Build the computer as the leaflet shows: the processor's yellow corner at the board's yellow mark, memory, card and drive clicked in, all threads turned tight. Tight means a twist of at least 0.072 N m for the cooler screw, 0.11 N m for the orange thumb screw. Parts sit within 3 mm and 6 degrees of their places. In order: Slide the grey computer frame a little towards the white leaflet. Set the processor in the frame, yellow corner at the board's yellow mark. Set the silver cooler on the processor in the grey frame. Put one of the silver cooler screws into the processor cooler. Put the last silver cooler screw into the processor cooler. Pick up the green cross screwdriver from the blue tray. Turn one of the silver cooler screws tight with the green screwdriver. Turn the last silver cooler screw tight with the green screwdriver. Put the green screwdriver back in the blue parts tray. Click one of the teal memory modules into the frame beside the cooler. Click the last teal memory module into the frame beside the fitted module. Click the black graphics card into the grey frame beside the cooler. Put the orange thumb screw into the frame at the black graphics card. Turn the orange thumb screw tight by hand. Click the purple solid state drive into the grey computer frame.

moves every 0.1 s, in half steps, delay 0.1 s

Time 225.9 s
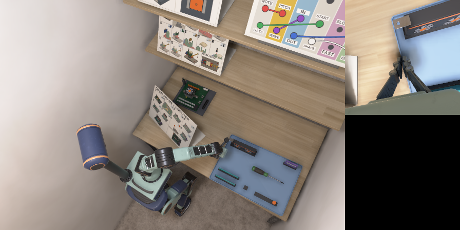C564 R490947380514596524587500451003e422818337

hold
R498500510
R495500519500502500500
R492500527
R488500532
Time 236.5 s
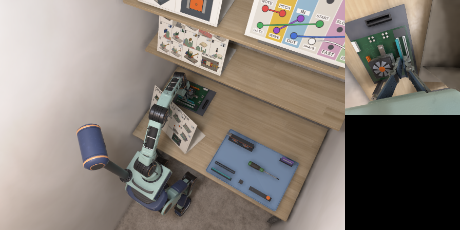C564 R432937479499600499449499414006e409831402

R500510500
R500508500
R500504500
hold
hold
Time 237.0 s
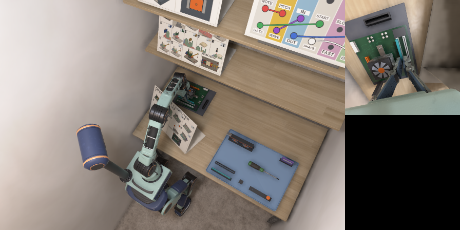C564 R432938479499600499449499414006e409832403

R500508500
R500514500
R500520500
R500524500
R500526500
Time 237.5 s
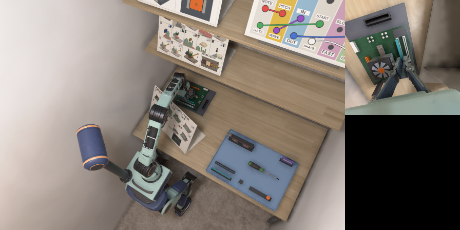C564 R432938480499600499449499414006e409832403

hold
hold
R500510500
R500498500
R500494500
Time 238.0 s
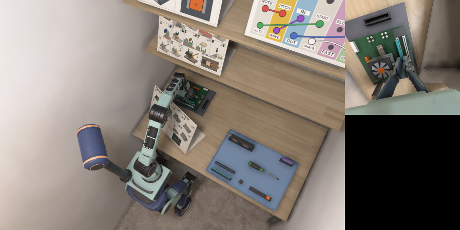C564 R432938480499600499449499414006e409832403

hold
hold
R500498500500500500510
R500500500500500500505
hold
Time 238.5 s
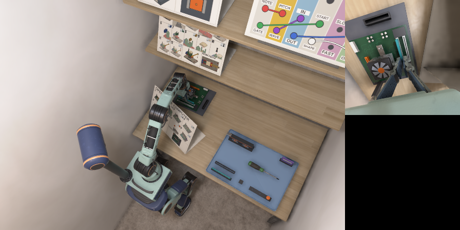C564 R432938480499600499449499414008e409832403

hold
hold
hold
R501484498
R502466494
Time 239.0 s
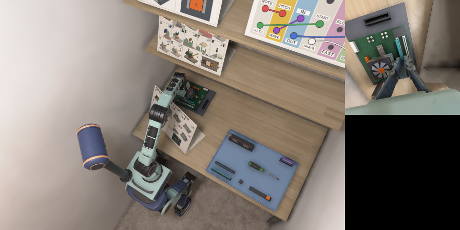C564 R432938479499600499449499414011e409832403

R514452473
R529450447
R547452426503500499500e504456433
R566458411505500498500e504454422
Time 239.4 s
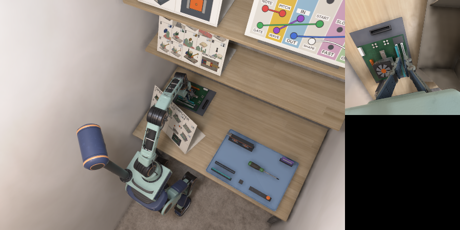C564 R436928472500600500449499414011e408826397

R580466408506500496500e502462426
R588474414507502494503e503472437
R591478417505502493500e505478446
R589482416502500494503
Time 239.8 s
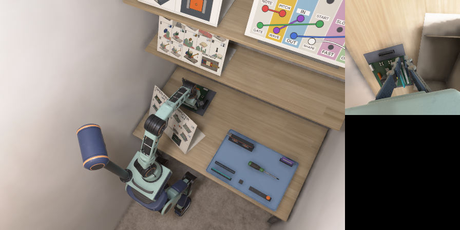C564 R454921452504600505449506414014e409817380

R587484411502500494500
R579488404500502496504
R566490393
R554494386499502497504
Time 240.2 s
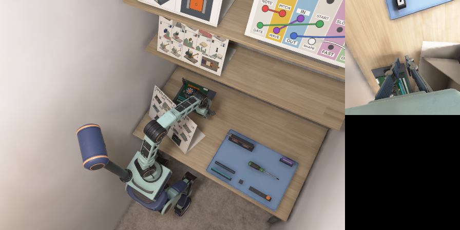C564 R472917432507600507448509415021e410814370

R539494380497502497500
R526498375
R515502375496500500500
R508504377
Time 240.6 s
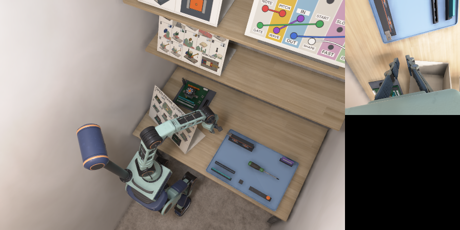C564 R480917405508599505448509415025e406810361

R502504375495502502500
R500508376493502506503
R502514377495502507500
R504518375495502507500
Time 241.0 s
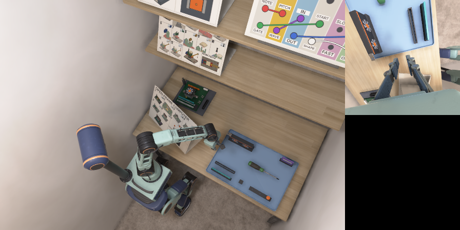C564 R481918378506600503447505415028e402808354

R508524377495502507500e520506471
R514534383497500507500
R520546403498500506500
R519556426
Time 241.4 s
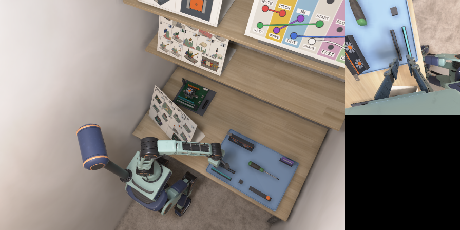C564 R483924351501600501446501416028e405809347

R512554457
R506544483
R501524498
hold
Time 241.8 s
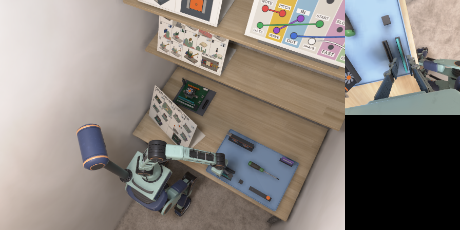C564 R486935343500600501446500416028e414813344

R500500500
hold
hold
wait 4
R500510500500500500496
